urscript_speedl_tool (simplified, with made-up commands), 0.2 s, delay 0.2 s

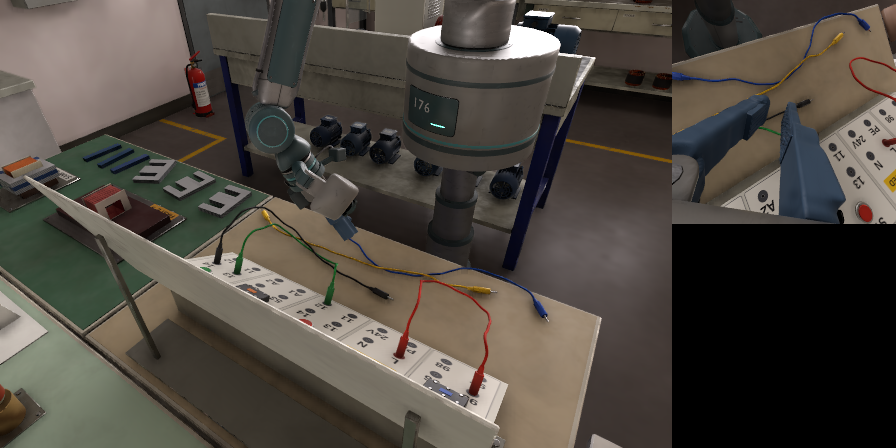R 3 499 637, 50 87 -2, 26 -17 -95, 20. Camera 1418, -2 60 80, 100 4 0

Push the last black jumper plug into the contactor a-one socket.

speedl(in_tool([0.013, 0.018, 0.039, -0.44, 0.32, 0.47]), a=5)
rq_move(200)
